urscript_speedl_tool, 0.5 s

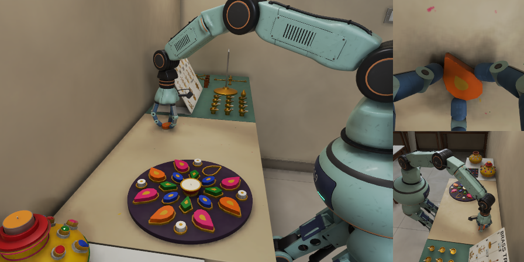R -105 429 985, 0 100 0, -34 -1 -94, 39, tips 0 -26 147, 24 14 147, -24 14 146. Base. Camera 1209, 1 43 91, 100 -3 0

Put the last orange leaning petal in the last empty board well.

speedl(in_tool([0.009, 0.010, -0.050, 0.00, 0.00, 0.00]), a=5)
rq_move(220)
set_thumb([0.000, 0.020, -0.010])
set_index([-0.026, -0.014, -0.013])
set_middle([0.023, -0.015, -0.011])
set_base([0.000, 0.000, 0.000])
